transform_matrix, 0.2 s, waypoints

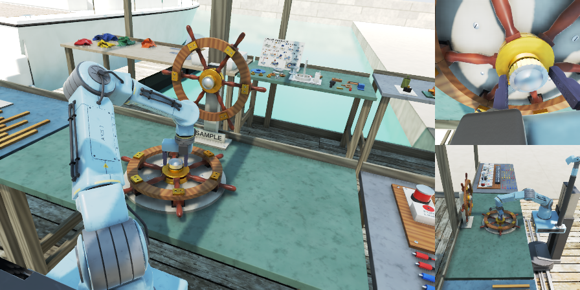R 571 92 76, 0 0 -100, -33 95 0, 63. Base. Camera -251 -288 651, 84 26 -48, 34 -94 8
matrix: -0.946 -0.325 -0.002 0.571 -0.325 0.946 -0.003 0.092 0.003 -0.002 -1.000 0.076; gripper: 0.063
base: 0.000 0.000 0.000

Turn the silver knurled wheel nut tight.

matrix: -0.695 -0.719 0.000 0.582 -0.719 0.695 -0.003 0.100 0.002 -0.002 -1.000 0.076
